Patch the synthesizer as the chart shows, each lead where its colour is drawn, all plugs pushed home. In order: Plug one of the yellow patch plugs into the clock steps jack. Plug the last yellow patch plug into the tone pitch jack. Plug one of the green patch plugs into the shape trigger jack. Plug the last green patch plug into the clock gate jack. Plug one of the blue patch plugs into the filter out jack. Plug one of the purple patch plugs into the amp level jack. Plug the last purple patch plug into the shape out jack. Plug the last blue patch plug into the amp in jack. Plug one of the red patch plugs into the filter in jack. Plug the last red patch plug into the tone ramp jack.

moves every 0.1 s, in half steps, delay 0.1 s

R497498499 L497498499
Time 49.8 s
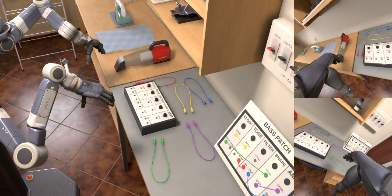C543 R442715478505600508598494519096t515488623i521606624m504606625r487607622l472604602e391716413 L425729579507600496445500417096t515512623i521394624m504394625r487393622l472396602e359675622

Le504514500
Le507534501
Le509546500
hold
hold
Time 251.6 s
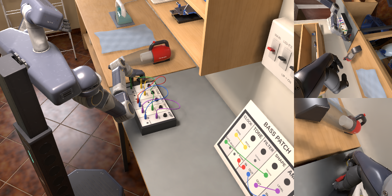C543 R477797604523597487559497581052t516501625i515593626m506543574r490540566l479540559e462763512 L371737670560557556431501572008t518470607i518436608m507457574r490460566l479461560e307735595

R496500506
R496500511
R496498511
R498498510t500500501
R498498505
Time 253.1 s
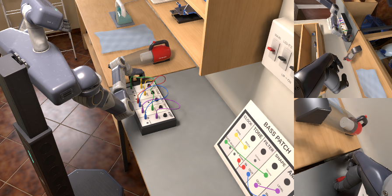C543 R476798607523597487559497581052t515501625i515593626m506543574r490540566l479540559e462762515 L371737670560557556431501572008t518470607i518436608m507457574r490460566l479461560e307735595

R524498495
R527500500
R522500504
R511498513
R501498520
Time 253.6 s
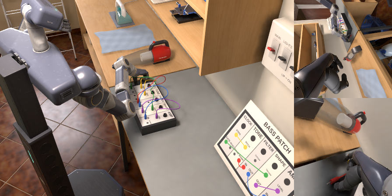C543 R482798607522597487559497581053t515500625i515593626m506543574r490540566l479540559e463762514 L371737670560557556431501572008t518470607i518436608m507457574r490460566l479461560e307735595

R496498527
R494498532
R492500533
R492498533
R495498530
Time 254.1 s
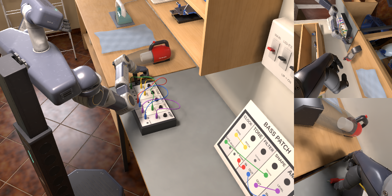C543 R481798615523597487559497581053t514500625i515593626m506543574r490540566l479540559e463757521 L371737670560557556431501572008t518470607i518436608m507457574r490460566l479461560e307735595

R496498524
R497498513
R498494501
R500482491
R500472487
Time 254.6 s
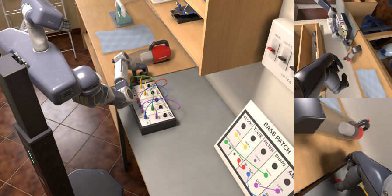C543 R480798620523597487559497581053t515500625i515593626m506543574r490540566l479540559e461753526 L371737670560557556431501572008t518470607i518436608m507457574r490460566l479461560e307735595

R499480489
hold
hold
hold
hold
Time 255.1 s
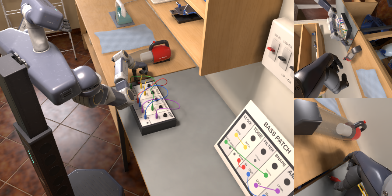C543 R480794619523597487559497581052t515501625i515593626m506543574r490540566l479540559e462754525 L371737670560557556431501572008t518470607i518436608m507457574r490460566l479461560e307735595

R501498497
R501492497503498501500t501503499i500494495
R500484496504496504500t501508493i500489487
R501480493505494511500t500511487i500487482
R500484491508492512500t501511483i501489486
R499492489509492513500t501510487i502490494
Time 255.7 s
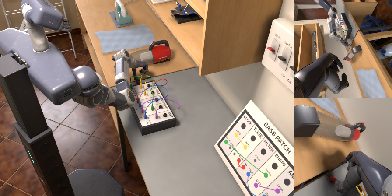C543 R480791619519598490556497582038t516509619i515581614m506543574r490540566l479540559e463754524 L371737670560557556431501572008t518470607i518436608m507457574r490460566l479461560e307735595

R498496487508490516500t501512493i501489499
R499496489508490516500t500510497i501488500
R499500489510492515500t501511499i500495500
R500500491508492516500i501496500
R500500491508490516500t501505500i500498500
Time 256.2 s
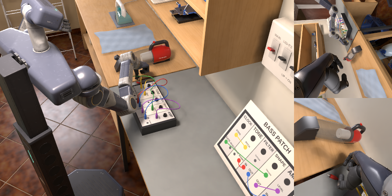C543 R480791617506600500550498587015t517525606i517566608m506543574r490540566l479540559e465759517 L371737670560557556431501572008t518470607i518436608m507457574r490460566l479461560e307735595

R500500491508490516500t500498499i501493498m500500499r500500499
R502500490508492516500t500497500i500499500m500500501r499500500
R500502491506492517500t500499500i500498499m500501500
R500502491506492517500t501509498i502493497m500500498r500500498l500500499
R500502491506492517500t500502500i500501500m500501500r500500501l500499501
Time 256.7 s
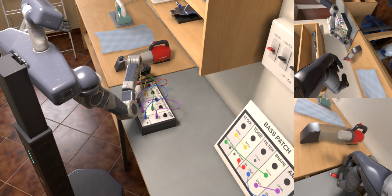C543 R479791615490599506542499591011t517527606i518563607m506543574r490540566l479540559e466761513 L371737670560557556431501572008t518470607i518436608m507457574r490460566l479461560e307735595

R500502491508492516500t500503499i500497499r501500500l500499500
R500502491506492517500t500498501i499505502m500500502r500500501l500500501
R499504489506490517500t500499501i499503501e511500490
R500504491506490517500
R500506491504492518500
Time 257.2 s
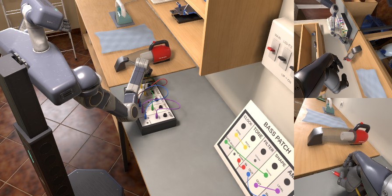C543 R478792614474596510535499594007t518531606i518562607m506544574r490540566l479539560e467762509 L371737670560557556431501572008t518470607i518436608m507457574r490460566l479461560e307735595

R501510493504494516500
R501516493504494512500
R500516496504496507500
hold
hold
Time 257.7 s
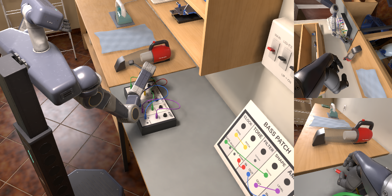C543 R478795613462592512529500596008t518530606i518563607m506544575r490540566l479539560e468762508 L371737670560557556431501572008t518470607i518436608m507457574r490460566l479461560e307735595

R501498497
hold
hold
hold
R495516498
R489532501
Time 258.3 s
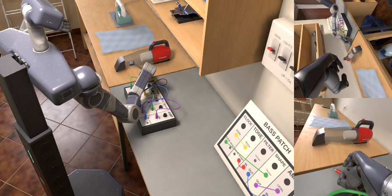C543 R478796613461592512529500596008t518530606i518563607m506544575r490540566l479539560e467762508 L371737670560557556431501572008t518470607i518436608m507457574r490460566l479461560e307735595

R491536500
R497528499501500502500
R501518497
hold
hold
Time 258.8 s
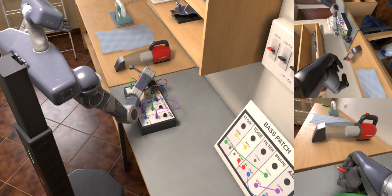C543 R477803613461591512529500596008t518530606i518563607m506544575r490540566l479539560e466763508 L371737670560557556431501572008t518470607i518436608m507457574r490460566l479461560e307735595

Ri500500501
Rt499504501i500497501
Rt499505500i500496500
Ri500495500
Ri501495500
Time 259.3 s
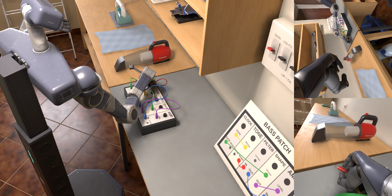C543 R477803613461591512529500596005t518532606i518562608m506543574r490540566l479539560e466763508 L371737670560557556431501572008t518470607i518436608m507457574r490460566l479461560e307735595

Ri501495500
Rt500501499i501496498m500500499
Rt501511494i502488493m500500497r500500498l500500498
Rt503520488i504481487r500500497l501500497
Rt503522486i505480486m500500497
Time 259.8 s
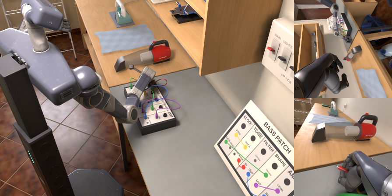C543 R477803614461591512529500596001t518535605i519557607m506543573r490540565l478539559e466763508 L371737670560557556431501572008t518470607i518436608m507457574r490460566l479461560e307735595

Rm500500497r500500497l501501497
Rm500500497r500500497
Rt503521487i505480486m500500497l500500498
Rm500500497r500500497l500500498
hold
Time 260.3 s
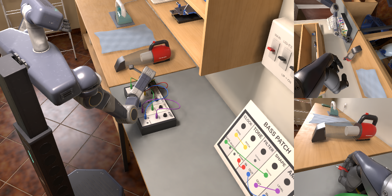C543 R477803613461591512529500596000t518536605i519556607m506544569r490540561l479540555e466763508 L371737669560557556431501572008t518470607i518436608m507457574r490460566l479461560e307735595

Rt503522486i505479485m500500497r500501497l500501498
hold
Rm500500497l500501498
R499492498m500501498r500501498
R496470502
R493450517t503519488i504481487m500501499l500501499
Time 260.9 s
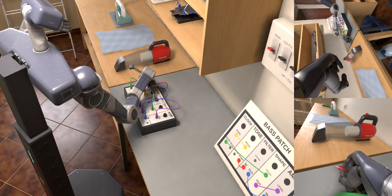C543 R477802613461591512529500596000t517536605i519556608m506544563r490541557l478541552e466763508 L371737670560557556431501572008t518470607i518436608m507457574r490460566l479461560e307735595

R485442546t502515492i503484491m500501498r499501499l500501498
R489440568t501511495i502488494r499501499
R517436574t501510495i502489494l500500499
R552430563499500498500t502513493i501487492r500501500
R577428542t503516491i498486491m500500501l500500501
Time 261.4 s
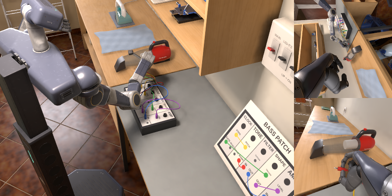C543 R478786629461591511529500596000t516536606i523555608m506545561r490542555l478542550e469753521 L370737670560557556431501572008t518470607i518436608m507457574r490460566l479461560e307735595

R587428517498500487500t504518489i500484489
R584426489491500469500t504520488i502482487
R577424466487500455500t504520487i503481486
R567426446485500447500t503516491i503485490
R557432431484498445500t503517489i503483488e540494464
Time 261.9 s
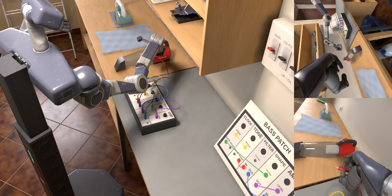C543 R501767629485599504529500596000t516536606i519556608m506545562r490543556l478542551e478735530 L371737670560557556431501572008t518470607i518436608m507457574r490460566l479461560e307735595

R543440416484498445500t503519488i504481486
R527452402484500445500t503522486i504479484
R502466392482500446500t504522485
R478480388482500446500i505479483
R456496390482500446500
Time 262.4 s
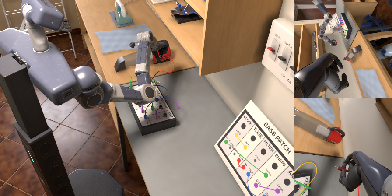C543 R510753604536593490528499596000t516536606i519556608m506545562r490543556l478542551e487739516 L371737669560557556431501572008t518470607i518436608m507457574r490460566l479461560e307735595

R444508392482498446500
R434516395482500446500e492540448
R427524400482500446500e491534455
R423534404480500447500e486532462
R421542414482500451500t503522486i505478483
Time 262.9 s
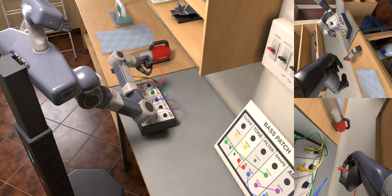C543 R496755575576561479527499596000t516536606i519556608m506545562r490543556l478542551e486751500 L371737670560557556431501572008t518470607i518436608m507457574r490460566l479461560e307735595

R423554436487500455500e461544479
R428562455489500465500e439558481
R441564471493502481500e429560475
R459558485e434550471
R479548493t503521486i505479483e446536469
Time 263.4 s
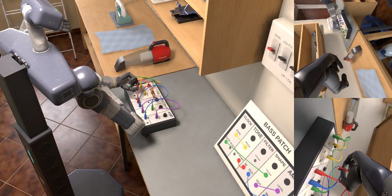C543 R479769562591533474527500596000t515536606i519556608m506545562r490543556l478542551e474764492 L371737670560557556431501572008t518470607i518436608m507457574r490460566l479461560e307735595

R493536495498500501500t502517490i504482487m500500499r500501499e462524474
R498518496t501512493i503486490l500500499
Rt501509495i503488492
Rl501500500
Rm500500501
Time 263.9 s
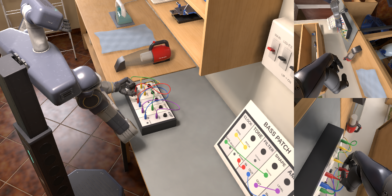C543 R477775562591533474527501596000t514535606i519555608m506545562r490544555l477542550e466770487 L371737670560557556431501572008t518470607i518436608m507457574r490460566l479461560e307735595

hold
hold
hold
hold
hold
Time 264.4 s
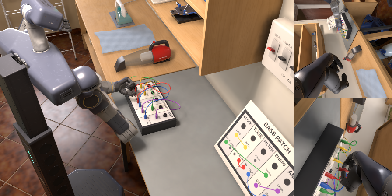C543 R477775562591533474527501596000t514535606i519555608m506545562r490544555l478542550e466769487 L371737670560557556431501572008t518470607i518436608m507457574r490460566l479461560e307735595

hold
hold
Rt501510496r500499501
hold
hold
hold
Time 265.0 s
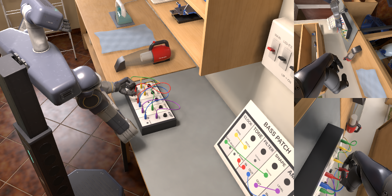C543 R477775562591533474527501596000t513535606i519555608m506545562r490543556l478542550e466769487 L371737670560557556431501572008t518470607i518436608m507457574r490460566l479461560e307735595

hold
hold
hold
hold
hold
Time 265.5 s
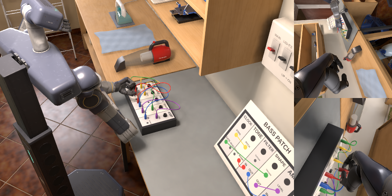C543 R477775562591533474527501596000t513535606i519555608m506545562r490543556l478542550e466769487 L371737670560557556431501572008t518470607i518436608m507457574r490460566l479461560e307735595

hold
hold
hold
hold
hold
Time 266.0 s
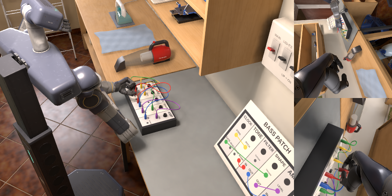C543 R477775562591533474527501596000t513535606i519555607m506545562r490543556l478542550e466769487 L371737670560557556431501572008t518470607i518436608m507457574r490460566l479461560e307735595

hold
hold
hold
hold
hold
